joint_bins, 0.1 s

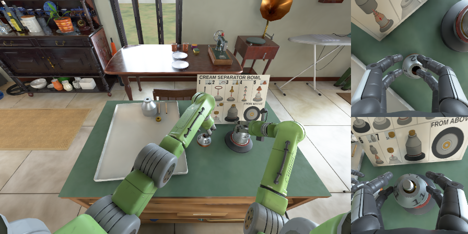R joints 30 -20 74 62 59 -96 95, 595 -358 123, 70 15 -70, 4 -98 -18, 70, tips 19 -43 147, 18 42 146, -18 45 147, -18 -45 147. L joints -33 33 49 16 33 -100 113, 614 -162 73, 21 -18 -96, -65 -76 0, 29, tips 18 23 147, 18 -23 147, -18 -23 147, -18 24 147. Torso joints 724. Base. Camera 115 -3 692, 70 0 -72, 0 -100 0

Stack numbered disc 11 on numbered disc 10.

128 128 127 128 128 129 127 141 128 128 128 128 128 128 128 128 128 128 128 128 127 126 132 128 129 125 130 60 128 128 128 128 128 128 128 128 128 128 128 128 128 128 128 128
